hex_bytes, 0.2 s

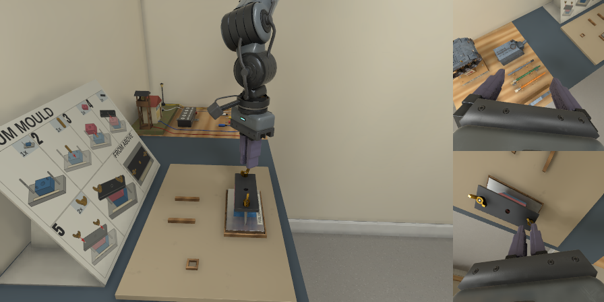R 59 310 567, 0 100 0, -57 0 82, 13. L 35 184 -82, -56 74 37, 66 14 74, 94. Base. Camera 432, 1 45 89, 100 -2 0

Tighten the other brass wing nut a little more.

7B984F8178008025A1DC4800800800800800800000800800800
